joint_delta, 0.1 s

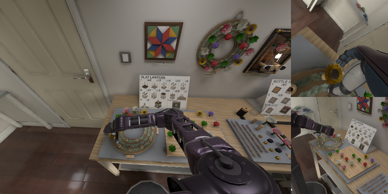R joints 51 25 -82 93 35 -48 19, 486 31 86, 12 -8 -99, 58 81 1, 50, tips 11 7 105, 20 70 106, 6 70 105, -8 36 47, -18 35 43. Torso joints 785. Base. Head -26 44. Camera 125 -38 710, 65 -31 -70, -44 -90 0

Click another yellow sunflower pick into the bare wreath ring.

R515505491514506493512512t501494500i500507500m500507500r500500503l500499503 B500500500 E500500
